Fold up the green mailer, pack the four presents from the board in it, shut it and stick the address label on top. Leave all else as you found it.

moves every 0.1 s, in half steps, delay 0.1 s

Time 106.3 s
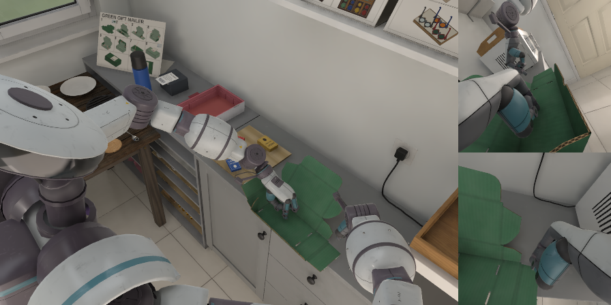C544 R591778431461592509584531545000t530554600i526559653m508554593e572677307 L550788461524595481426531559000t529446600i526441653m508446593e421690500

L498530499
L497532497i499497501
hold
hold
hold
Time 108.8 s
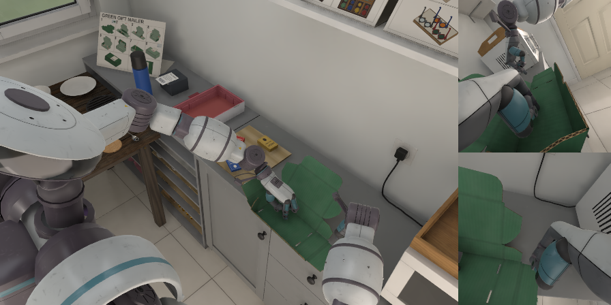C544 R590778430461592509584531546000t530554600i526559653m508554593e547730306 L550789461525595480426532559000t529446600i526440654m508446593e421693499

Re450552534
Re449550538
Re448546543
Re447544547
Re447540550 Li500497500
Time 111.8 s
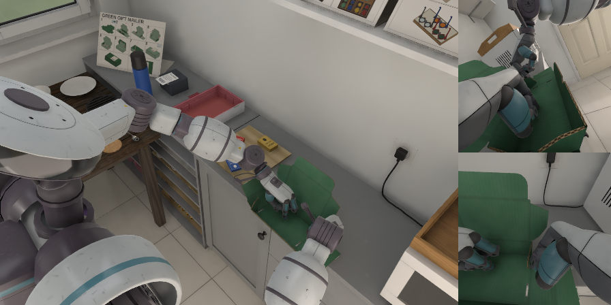C544 R570782440469588537588512547000t530554600i526560654m508554593e502763317 L549789461525595480426532559000t529446600i526439654m508446593e421693499

R484516516529496478500i500501501 Li497486503
R489514517529498478500i500501500
R493514515527500478500i500499500
R497516516525502477500e458512475
R497516519524510478500e457512482
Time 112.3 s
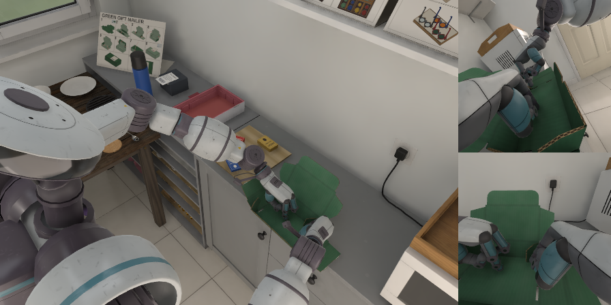C544 R567784444486581557586481548000t530554600i526559654m508554593e490768309 L549789461525595480426532559000t529446600i525438654m508446593e421693499

R497516519521516478500e450514494
R498512514513512485500e459510502
R503506505505504494500
R513496488496494507500
R521490466486486517500
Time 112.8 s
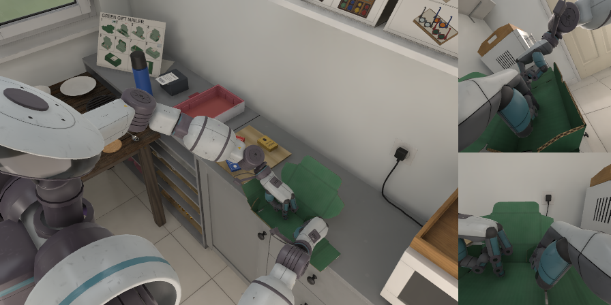C544 R567785447500575567585465539000t530554600i526559653m508554593e481770307 L549789461525595480426532559000t529446600i525438654m508446593e421693499

R533484455485484508500 Li498487502
R537488453488484495500
R524494444493484486500
R510494432500486482500
R493498424502486479500
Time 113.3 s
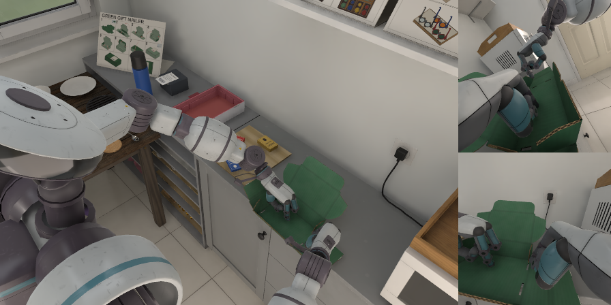C544 R573781434493581559578468553000t530554600i526559653m508554593e499763291 L550789461525595480426532559000t529446600i524432656m508446593e421693499

R482498419502486476500
R472500419498488475500
R464506425497492476500 Li499494501
R446514436497494485500 Li499495501
R432522450500498494500
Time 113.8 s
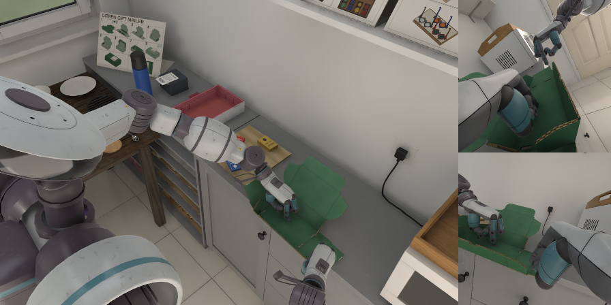C544 R566780412506581558564452560000t530554600i526559653m508554593e497756265 L550789461525595480426532559000t529446600i524431656m508446593e421693499

R439524483 Li499496500
R457524514 Li499497500
R479516522 Li500498500
Li500501499
Li500502499
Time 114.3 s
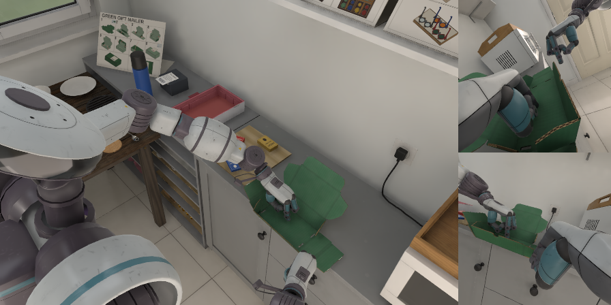C544 R553785410507581558563451560000t530554600i526559653m508554593e484758260 L550789461526595480426533559000t529446600i524432656m508446593e421693499

Li500503499
Li500503499
Li501504498
R502504504
Li501505498
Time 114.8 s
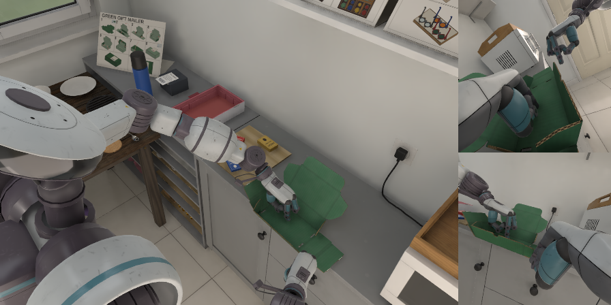C544 R553785410507581558563451561000t530554600i526559653m508554593e484758260 L550789460526595480426533559000t529446600i525434655m508446593e421693499

R503504503 Li501505498
Li501505498
L493530499502502504500i501505498
Li501506498
R504502511502498501500 L492530501
R508500531504494501500
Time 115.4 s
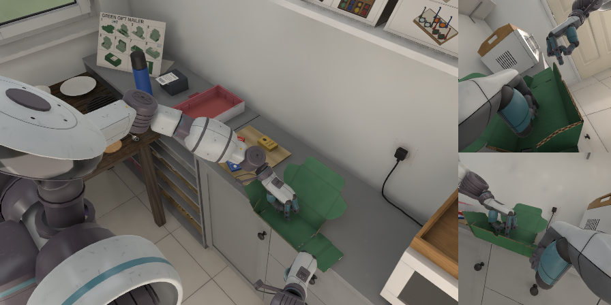C544 R553785411507581558563451561000t530554600i526559653m508554593e484758260 L551789460526594480426533559000t529446600i525435655m508446593e421694499

R518500544509492502500 Li501507497
R534500544512488505500 Li501507497
R540502542512484505500
R539502546508482499500 Li501508497
R527504546507480495500
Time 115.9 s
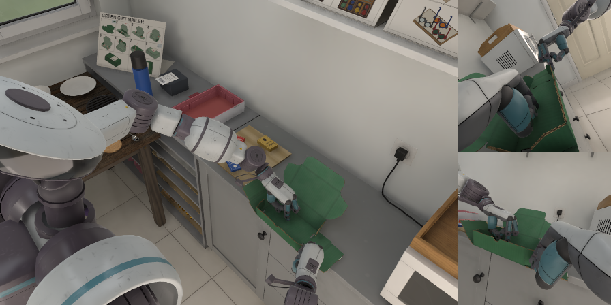C544 R560784421499576565557447563000t530554600i526556652m508554593e502753263 L551789460526594480426533559000t529446600i525436655m508446593e421694499

R514502536504478495500i499505502 Li501508497
R508502525501476496500
R503504518498478496500
R502504513498480496500i500501500
R501504511498482496500 L490530502
